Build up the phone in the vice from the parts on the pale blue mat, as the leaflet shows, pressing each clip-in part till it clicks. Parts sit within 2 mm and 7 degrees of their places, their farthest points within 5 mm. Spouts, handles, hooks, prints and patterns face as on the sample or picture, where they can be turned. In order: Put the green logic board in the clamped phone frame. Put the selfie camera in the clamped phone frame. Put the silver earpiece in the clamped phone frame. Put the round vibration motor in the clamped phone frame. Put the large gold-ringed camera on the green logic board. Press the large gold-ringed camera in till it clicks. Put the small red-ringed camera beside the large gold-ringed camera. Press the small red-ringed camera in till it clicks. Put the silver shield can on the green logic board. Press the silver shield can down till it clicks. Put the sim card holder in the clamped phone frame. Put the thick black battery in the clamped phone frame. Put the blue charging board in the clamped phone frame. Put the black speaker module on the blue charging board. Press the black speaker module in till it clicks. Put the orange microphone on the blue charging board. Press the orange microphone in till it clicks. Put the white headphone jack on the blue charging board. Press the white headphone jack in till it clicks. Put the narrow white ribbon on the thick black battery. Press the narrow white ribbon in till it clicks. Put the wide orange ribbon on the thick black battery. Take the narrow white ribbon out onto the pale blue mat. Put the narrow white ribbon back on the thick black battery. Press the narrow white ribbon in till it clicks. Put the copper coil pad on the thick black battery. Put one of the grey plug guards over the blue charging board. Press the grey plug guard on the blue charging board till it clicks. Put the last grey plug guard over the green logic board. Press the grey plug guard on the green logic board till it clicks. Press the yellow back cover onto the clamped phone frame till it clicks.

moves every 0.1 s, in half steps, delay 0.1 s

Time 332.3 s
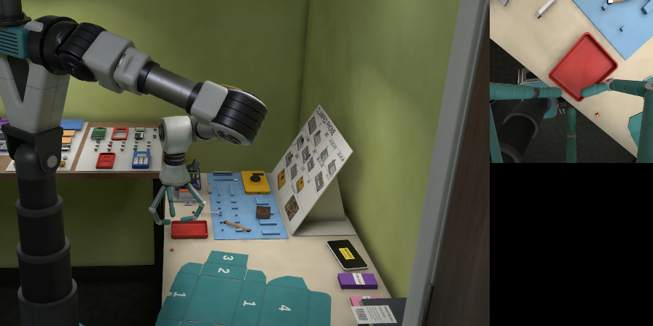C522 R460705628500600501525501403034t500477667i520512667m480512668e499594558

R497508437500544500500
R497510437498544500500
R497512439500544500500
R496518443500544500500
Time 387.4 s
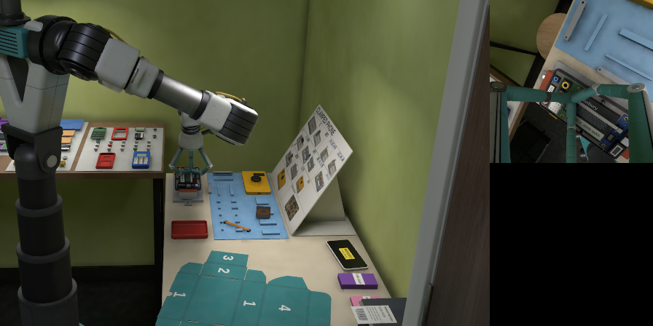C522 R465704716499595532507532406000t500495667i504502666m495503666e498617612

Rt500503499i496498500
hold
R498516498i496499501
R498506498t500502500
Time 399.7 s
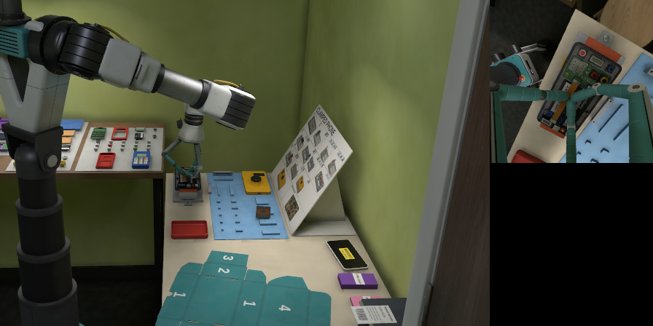C522 R462703706489599497599511507003t500488667i505503667m495503667e497612626

R498502500499500506500
R500502500499500508500
hold
hold
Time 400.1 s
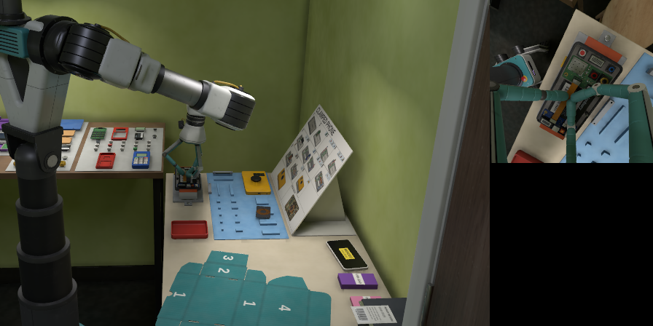C522 R462704706485599496599516507003t500488667i505503667m495503667e496613625

hold
hold
R496500499
hold
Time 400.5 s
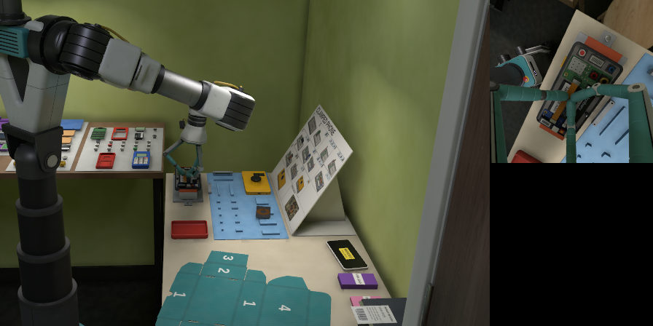C522 R462704706484599496598516507003t500488667i505503667m495503667e496613625

hold
hold
hold
Rt500500499i500500499m500501499
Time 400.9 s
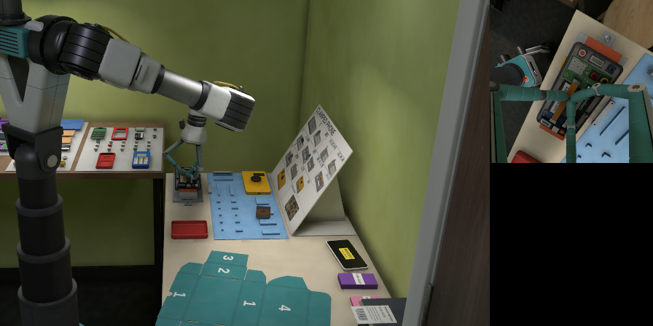C522 R461704706484599496598516507003t500488667i505503667m495503667e496613625

Rt500497500i506503500m494504500
R498498500t500495501i510506501m491506501
Rt500495501i510506501m491505501
Ri508505502
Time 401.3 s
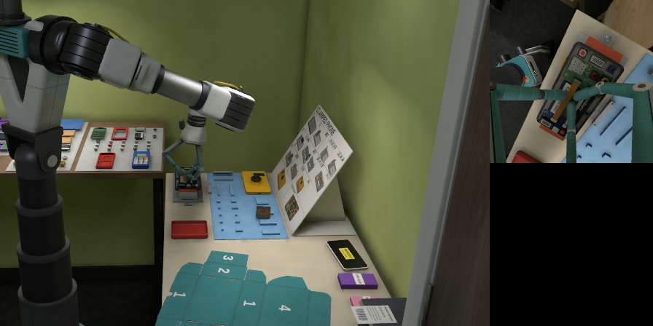C522 R461704706484599496598516507017t500483667i512507666m487507667e496613625

Ri506504501
Ri505504502m498502501
hold
Ri503503502
Rm498503501
hold
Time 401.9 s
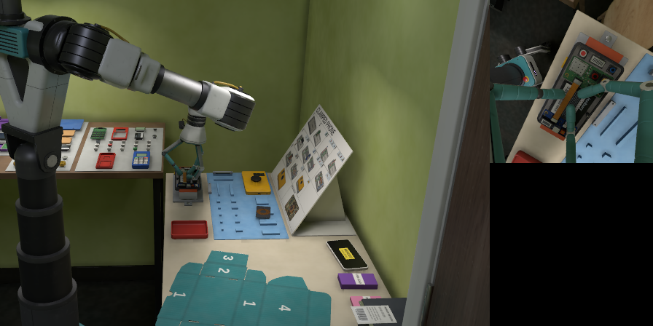C522 R461704706484599496598516507022t500482668i516509667m485508667e496613625

hold
R500494500i502502502
R500492500i502502503
R500488500m499503501
R500486500m501500500
Ri501502500m501499500
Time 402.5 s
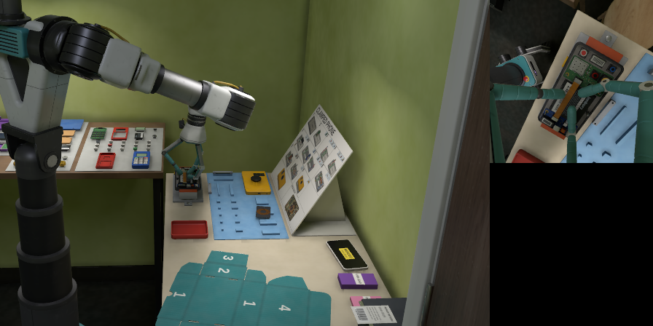C522 R461703706484599496598516507025t500482668i517510670m484511668e497612625

Ri500501499m501498500
hold
Ri499500499
Ri499499499
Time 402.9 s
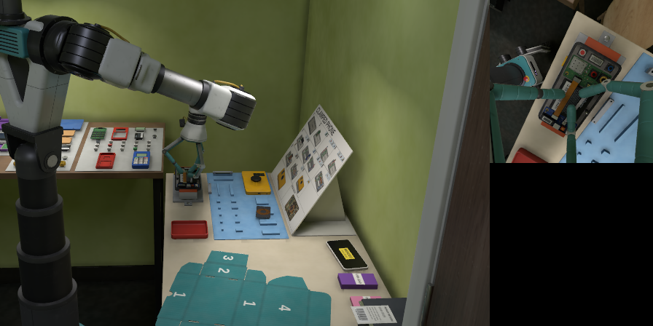C522 R462702706484599496598516507024t500482668i517511669m485509668e497612625

Ri498499499
hold
Ri499499500
hold
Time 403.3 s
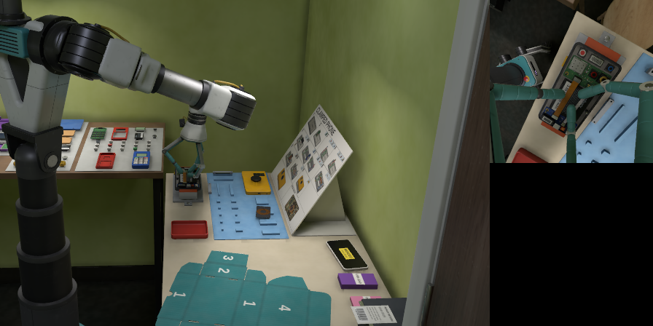C522 R462702706484599496598516507023t500482668i515510668m485509668e497612625

Rt500503500i498498500m503498500
R495498505t500505500i495497500m505497500
R492498513t500505500
R488496525t500505500i495497500m505497500
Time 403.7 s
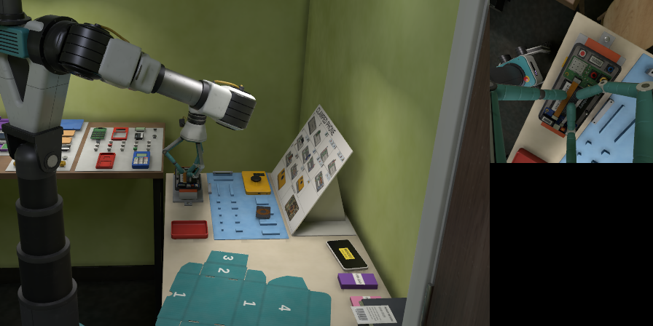C522 R461702707484599496598516507013t500487667i511507668m489506668e496612626

R487496532t500505500i495497500m505498500
R487496532t500505500i495497499m505498500
R490500525t500505500i495497499m505497500
R492508513t500505500i495497499m504497500
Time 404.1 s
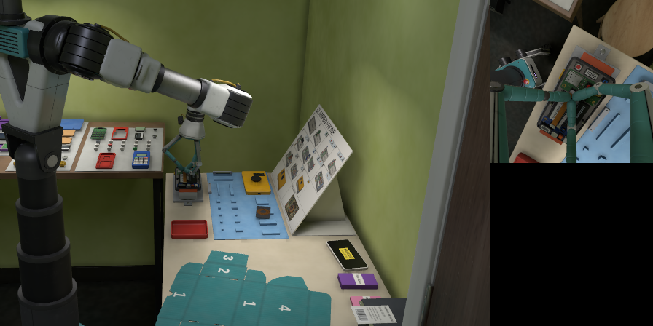C522 R459702712484599496598516507001t500493668i507504668m495503668e494612631

R495516505t500503498i496498497m503498498
R498524500t500503498i496498497m503498498
R498530498
R499532496
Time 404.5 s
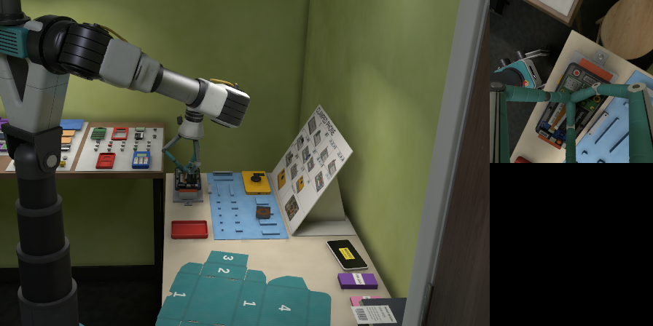C522 R459703713484599497599516507000t500494667i505502666m494501665e493613632

R499536496i497499500
hold
hold
R499524496
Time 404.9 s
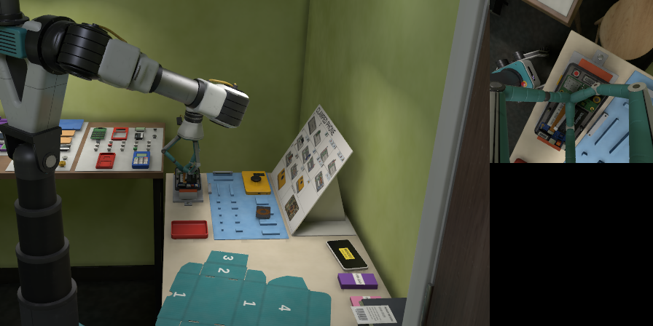C522 R459703714485599498599515507000t500494667i505501665m494501663e493613632

R499514496i497500501
R499498496
R499480496t500503499
R499456496
